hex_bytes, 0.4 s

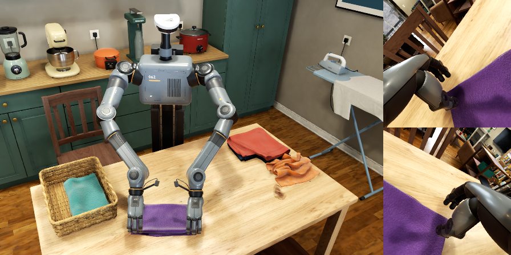R -193 1106 966, -1 100 -1, 0 -1 -100, 50, tips 17 14 124, 27 80 125, 6 80 125, -16 80 121. L 34 1110 969, 0 100 -1, 0 1 100, 50, tips 17 -14 124, 27 -80 125, 6 -80 124, -16 -80 121. Base. Camera 1915, 2 53 85, 100 -3 0

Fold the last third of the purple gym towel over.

81A7A381380080080090C7FF8477FA8027CE7F98007DB7F98057EE7FF80D85F81480080080093880777C7F07F88467F480081D7FA802817803800800800
